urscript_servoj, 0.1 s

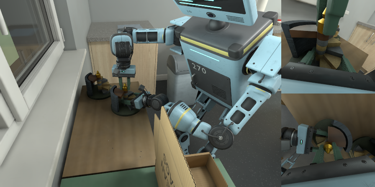R joints 112 48 -80 113 -91 96 12, 470 -216 127, -1 1 -100, 79 -62 -1, 27. L joints 65 4 -70 94 -154 28 11, 449 -228 46, 35 -90 -27, -93 -36 0, 72. Torso joints 392. Base. Camera 848 505 639, -46 -69 -56, -83 55 0
servoj([1.9539, 0.8364, -1.4004, 1.9638, -1.5941, 1.6805, 0.2149]) # right
rq_move(192) # right
servoj([1.1307, 0.0700, -1.2207, 1.6425, -2.6935, 0.4961, 0.1905]) # left
rq_move(87) # left
set_torso([0.392])
set_base([0.000, 0.000, 0.0000])

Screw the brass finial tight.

servoj([1.9799, 0.8356, -1.4268, 1.9618, -1.5814, 1.6719, 0.6870]) # right
rq_move(255) # right
servoj([1.1416, 0.0725, -1.2294, 1.6453, -2.7010, 0.4954, 0.2090]) # left
rq_move(110) # left
set_torso([0.391])
set_base([0.000, 0.000, -0.0001])
